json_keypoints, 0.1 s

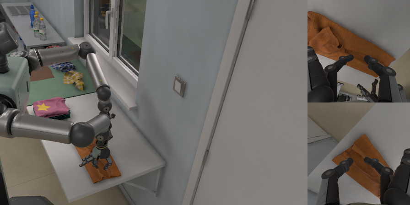R 497 -76 839, 0 0 -100, -97 24 0, 26, tips 0 -23 145, 23 103 129, 0 21 146, -23 101 131. L 511 103 884, 0 0 -100, 73 -68 0, 26, tips 0 23 145, 23 -103 129, 0 -21 147, -23 -101 131. Base. Camera 467 -1229 2049, 19 81 -55, 98 -14 12
{"right": {"points": [496.8, -76.2, 959.2, 519.7, -81.9, 839.3, 474.8, -70.6, 839.1], "thumb": [0.0, -23.3, 145.2], "index": [23.0, 102.7, 129.0], "middle": [0.0, 20.7, 146.2], "ring": [-23.0, 100.7, 130.9]}, "left": {"points": [511.0, 103.0, 1003.6, 527.7, 87.5, 883.6, 494.4, 118.8, 883.6], "thumb": [0.0, 22.6, 144.8], "index": [23.0, -103.0, 128.8], "middle": [0.0, -20.8, 146.5], "ring": [-23.0, -100.7, 131.0]}, "base": [0.0, 0.0, 0.000]}

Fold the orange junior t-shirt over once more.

{"right": {"points": [490.9, -79.1, 965.9, 512.6, -88.0, 845.9, 469.9, -70.3, 845.8], "thumb": [0.0, -23.6, 144.7], "index": [23.0, 102.3, 129.0], "middle": [0.0, 21.0, 146.2], "ring": [-23.0, 103.1, 128.6]}, "left": {"points": [519.7, 86.5, 1004.1, 535.9, 69.6, 884.1, 504.4, 103.7, 884.1], "thumb": [0.0, 23.1, 144.9], "index": [23.0, -103.0, 129.1], "middle": [0.0, -21.1, 146.6], "ring": [-23.0, -102.3, 129.8]}, "base": [0.0, -0.1, -0.001]}
